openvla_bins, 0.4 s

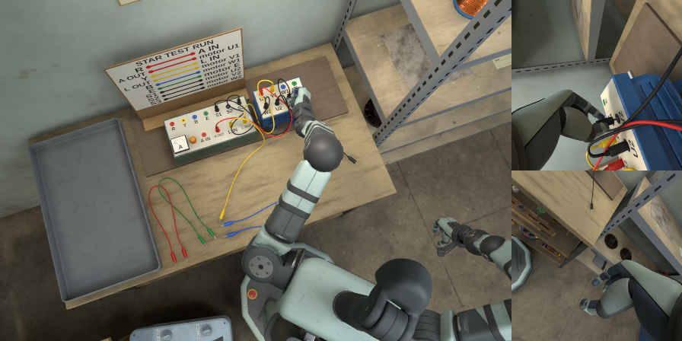R 581 210 1282, 2 55 84, -9 -83 55, 17, tips 12 19 104, 13 60 105, 6 36 62, -8 34 55. L 118 -249 1363, -54 -26 80, -57 81 -13, 1, tips 11 -30 104, 13 -48 106, 6 -38 52, -8 -36 47. Base. Camera 2268, 0 -24 -97

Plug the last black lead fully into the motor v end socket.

128 128 128 128 128 128 52 128 128 128 128 128 128 128 128 128 128 128 128 130 130 129 128 128 128 0 128 128 128 128 128 128 128 128 128 128 128 128 128 128 128
